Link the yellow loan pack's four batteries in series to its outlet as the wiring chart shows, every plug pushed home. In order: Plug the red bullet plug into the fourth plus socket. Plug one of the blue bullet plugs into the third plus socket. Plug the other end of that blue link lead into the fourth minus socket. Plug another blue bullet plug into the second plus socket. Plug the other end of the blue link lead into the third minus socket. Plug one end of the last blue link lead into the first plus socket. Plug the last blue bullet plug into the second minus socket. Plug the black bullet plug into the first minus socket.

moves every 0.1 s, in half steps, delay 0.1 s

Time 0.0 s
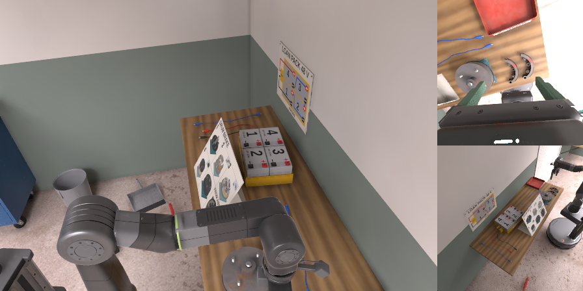C538 R524693342500600500494500400110e432622344

hold
R500496500
R500488500e500488500
R497476500e500474500
R497464500e500462500
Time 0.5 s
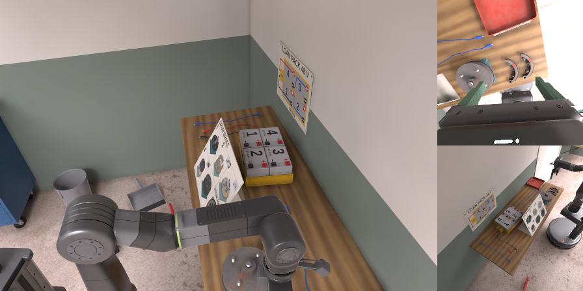C538 R524689342500600500494500400110e432620344

R499454499e500458500
R500446500e500456500
R500448500e500456500
R497454500e500456500
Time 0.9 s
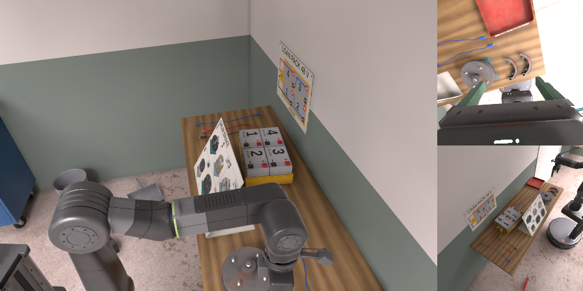C538 R524679342500600500494500400110e432610344

R497454500e500456500
R499454499e500456500
R500456500e500456500
R500458500e500458500
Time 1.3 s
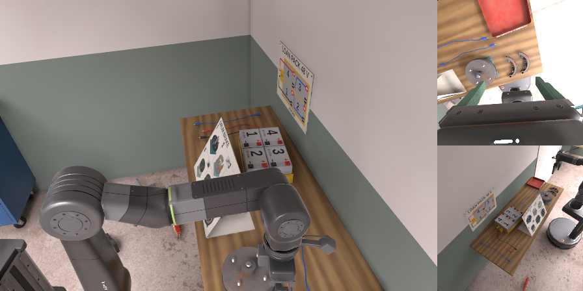C538 R524669342500600500494500400110e432601344

R499460501e500458500
R499456499e500458500
R499456499e500458500
R499460499e500458500
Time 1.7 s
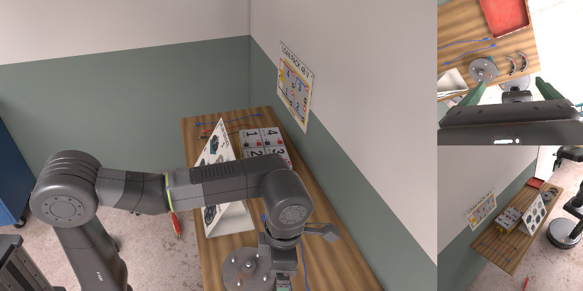C538 R524660342500600500494500400110e432592344

R497458500e500458500
R499456501e500458500
R500458500e500458500
R499464499e500458500
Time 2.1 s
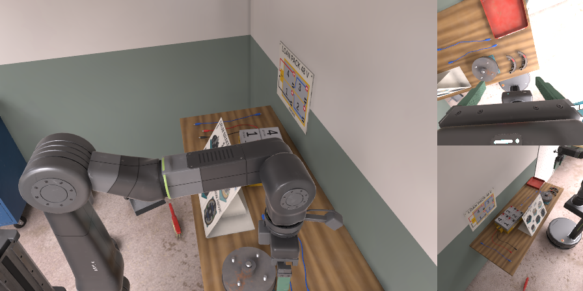C538 R524651342500600500494500400110e432583344

R499472499e500458500
R497482500e500472500
hold
hold
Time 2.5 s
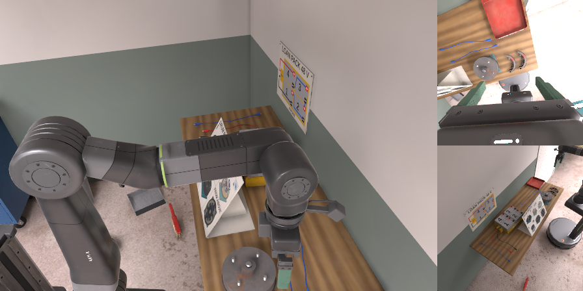C538 R524648342500600500494500400110e432577344

R500498500
hold
hold
B500501500
B499506500
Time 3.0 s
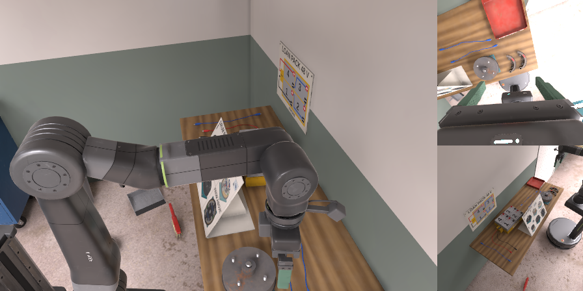C538 R524648342500600500494500400110e432577344

B497514500
B494523500
B492531500
B491539500
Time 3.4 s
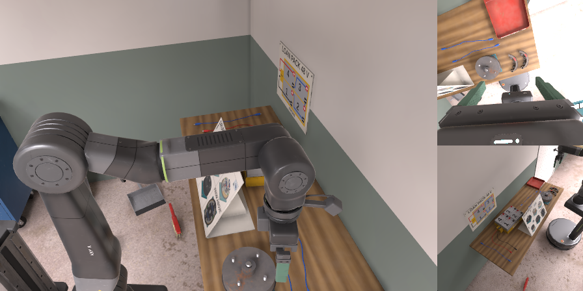C538 R523648349500600500494500400110e430577353

B490545500
B488551500
B487557500
B486562500
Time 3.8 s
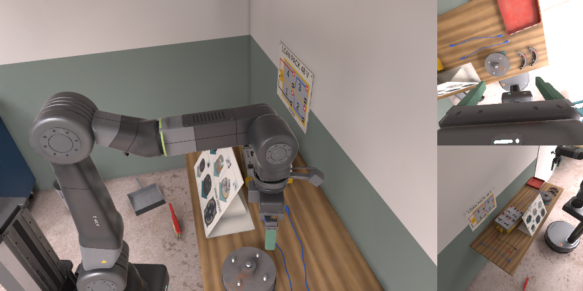C538 R519648372500600500494500400110e427577375

B485565500
B484567500
B484569500
B484570500
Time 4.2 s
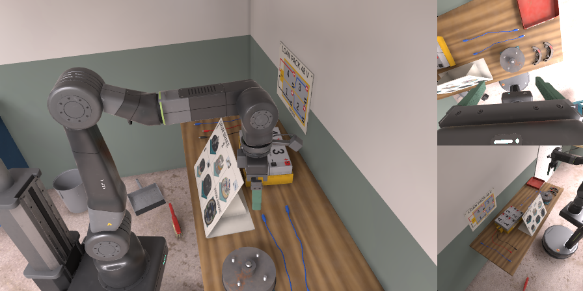C538 R514648398500600500494500400110e422577404

B484569500
B484567500
B485565500
B486561500
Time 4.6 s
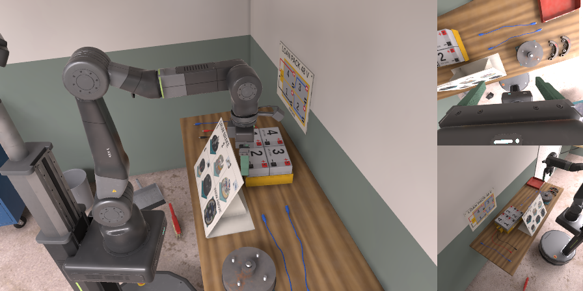C538 R509648431500600500494500400110e417577433

B487556500
B488551500
B490545500
B491538500
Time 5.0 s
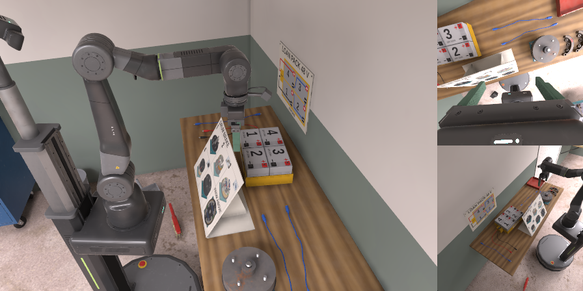C538 R505648454500600500494500400110e414577456

B493530500
B495522500
B497514500
hold
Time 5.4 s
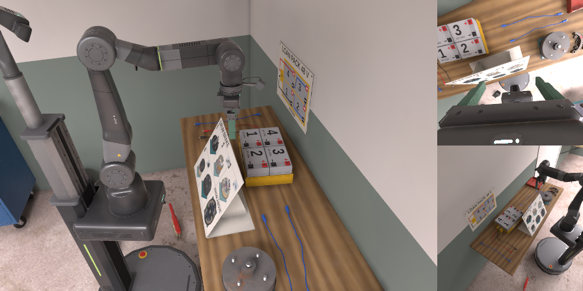C538 R504648464500600500494500400110e412577466

hold
hold
hold
hold
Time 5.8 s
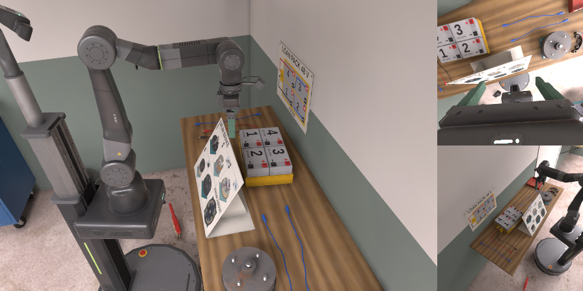C538 R504648464500600500494500400110e412577466

R501512523500500503460
R504524545500498508460
R508538568502496513460
R507546583502496516460
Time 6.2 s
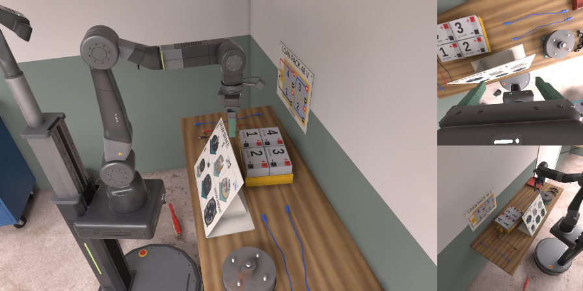C538 R504651471496600500495500400089e417578468

R505552590502496516460
R505552593502498516460
R505552593502498516500
R504552592502496516500
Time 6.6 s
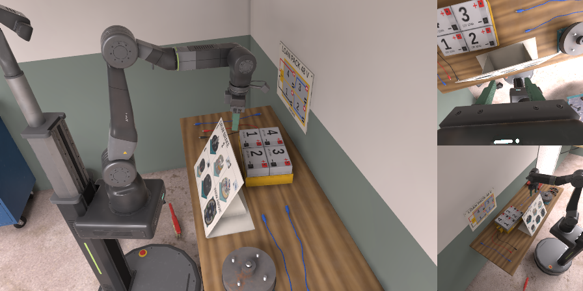C538 R506663490484599500497500400040e429581476

R503552593502496516500
R501552592500498514500
R501554592500498514500
R498554589502498513500
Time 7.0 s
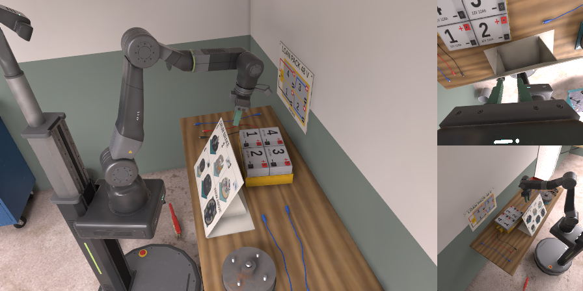C538 R507676513472596500500499400030e441587487

R495552589500498511500
R493552589500498511500
R487552592502498513500
R483552591502498513500
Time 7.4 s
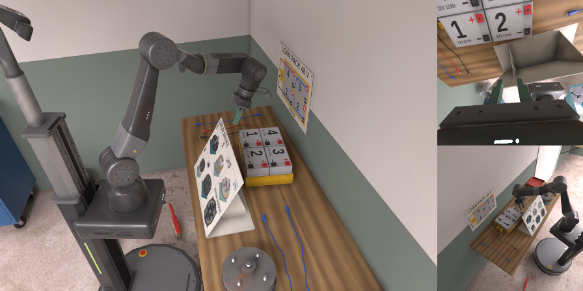C538 R506688533463593499501499400030e450595499

R477552588500498514500
R473552587500498514500
R468550586500498511500
R467550584500498511500
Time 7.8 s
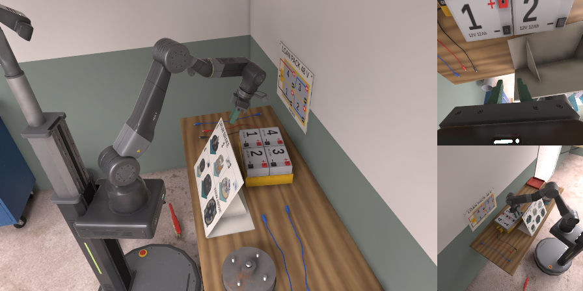C538 R501699552454589497503499400030e455605512

R463552583499498513500
R461554582499498513500
R458554582500500511500
R457554580500500511500
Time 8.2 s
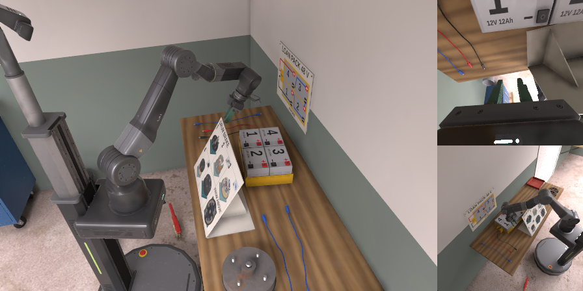C538 R494709569447584496505498400030e457617525

R456554579500498511500
R454554581500498511500
R453550582502500513500
R453548582502500513500
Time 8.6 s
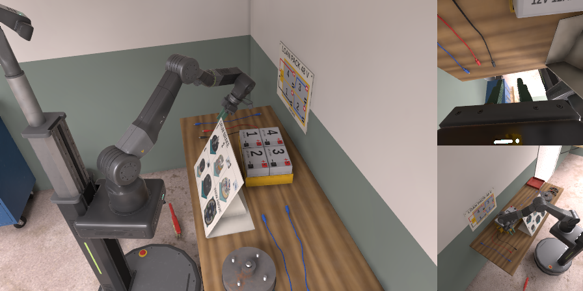C538 R484721586439579494506498400030e457631538

R451548581502500513500
R450550579502500510500
R454550569502500510500
R456552558502500510500
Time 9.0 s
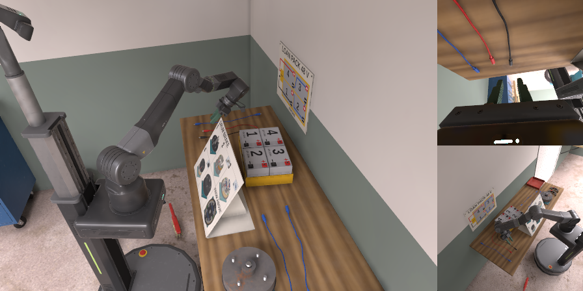C538 R473734606432573494507499400030e456647548

R464552541
R471548525503502503500
R479538510
R486528503501500501500
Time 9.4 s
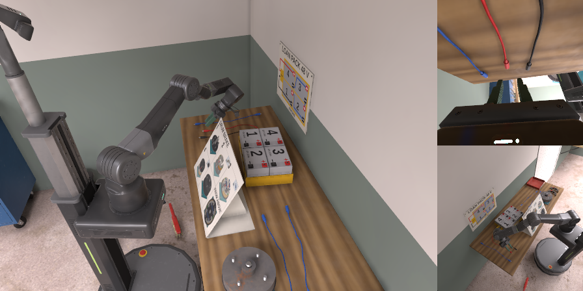C538 R467744612430571495507500400030e454656553

R494514500
hold
hold
hold
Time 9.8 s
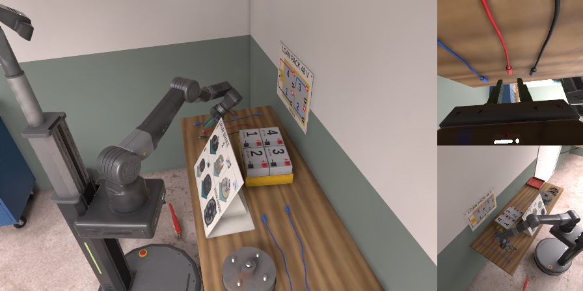C538 R466746612429571495507500400030e454658553

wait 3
R497496497
R496496496
hold
hold
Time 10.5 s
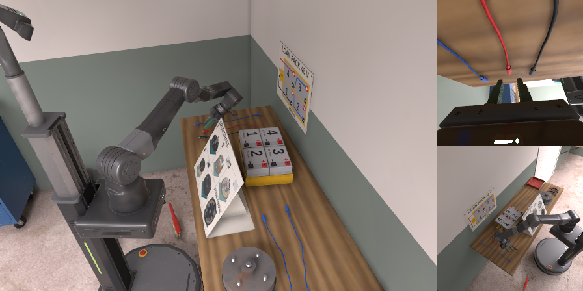C538 R466746612429571495507500400030e454657553

hold
R499508499
R499518499500502500500
R499522499
R499520499
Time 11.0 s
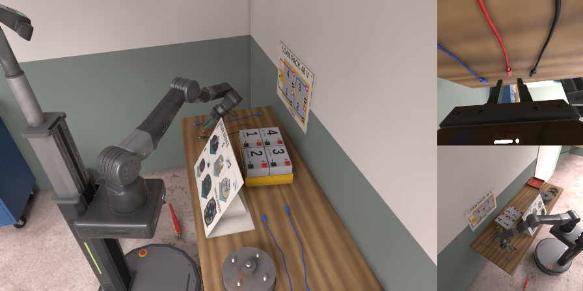C538 R466749612429571496506500400030e454659554

R499518499
R499514499
R499508499
R499504499
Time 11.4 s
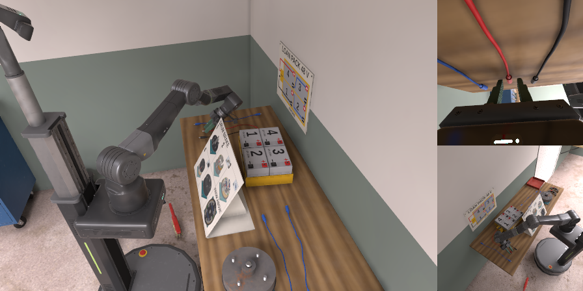C538 R466753612429571496506500400030e455662554

hold
hold
R499498499500500500470
hold
hold
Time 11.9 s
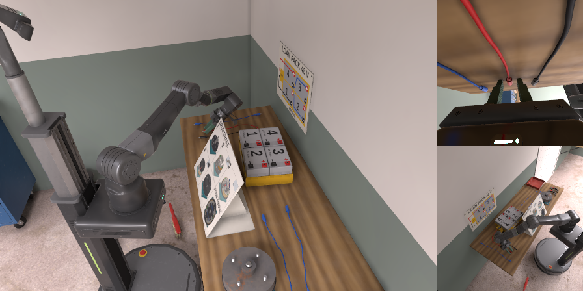C538 R466753612429571496506500400030e455662554

hold
hold
hold
hold
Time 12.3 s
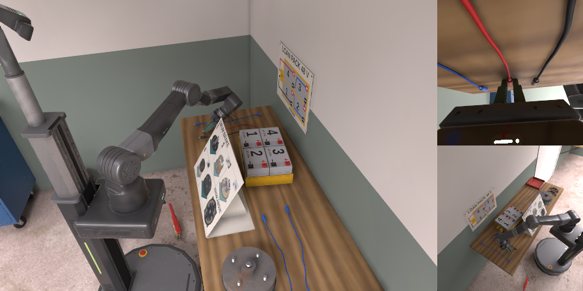C538 R466753612429571496506500400011e455662554

hold
R503476497501500499500
R511454494505498494500
R531444482514494488500
R547448473519490482500
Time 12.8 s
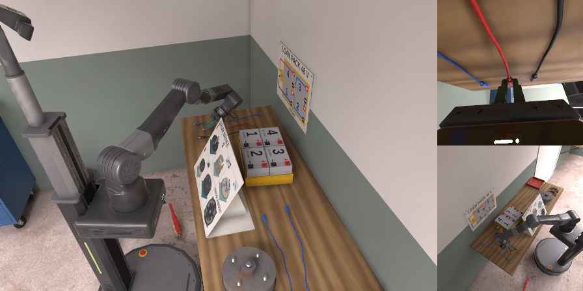C538 R468747612431573497507503400011e455654552

R560458469523488478500
R563468466523486475500
R565472463523486475500
R567468461523486475500
